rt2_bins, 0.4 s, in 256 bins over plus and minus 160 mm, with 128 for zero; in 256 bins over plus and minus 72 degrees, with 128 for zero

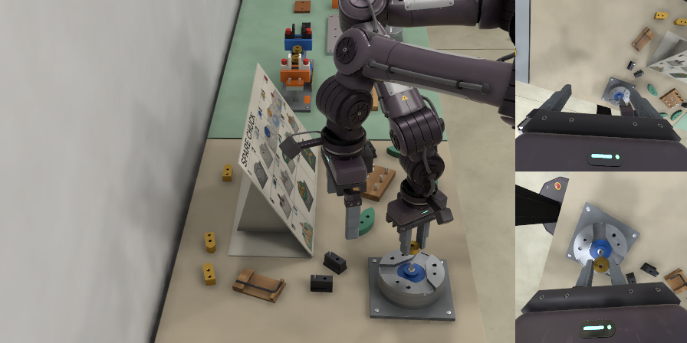R 323 -45 128, 0 0 -100, 95 30 0, 28. L 507 81 366, 0 0 -100, 0 -100 0, 110. Base. Camera 757 979 1161, -10 -79 -61, -98 16 -5

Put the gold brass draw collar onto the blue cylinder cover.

0 128 128 111 128 128 128 254 127 128 128 128 128 128 0 128 128 128
